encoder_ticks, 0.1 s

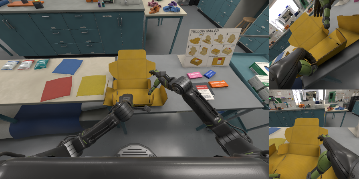R joints 22 34 -32 115 33 -58 64, 497 -89 940, 11 63 -77, 99 -13 3, 96, tips 15 -36 106, 21 130 107, 4 130 108, -13 131 105, -30 124 85. L joints 14 14 -53 121 -14 -94 53, 383 27 862, 8 -1 -100, -100 -1 -8, 0, tips 15 -43 122, 19 -56 124, 5 -56 124, -13 -56 121, -27 -54 109. Torso joints 471. Base. Head 0 54. Camera 95 -2 1430, 59 0 -81, 0 -100 0
2297,2434,1685,3354,2423,1383,2780,96,15,-36,106,21,130,107,4,130,108,-13,131,105,-30,124,85,2212,2203,1444,3427,1888,982,2650,0,15,-43,122,19,-56,124,5,-56,124,-13,-56,121,-27,-54,109,471,0,0,2048,2047,2663

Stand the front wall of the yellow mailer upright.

2297,2434,1685,3354,2423,1383,2780,96,14,-37,106,21,130,107,4,130,108,-13,131,104,-31,125,83,2212,2197,1447,3414,1888,981,2654,0,18,-65,111,20,-42,118,5,-49,121,-12,-52,120,-27,-54,109,471,0,0,2048,2047,2663
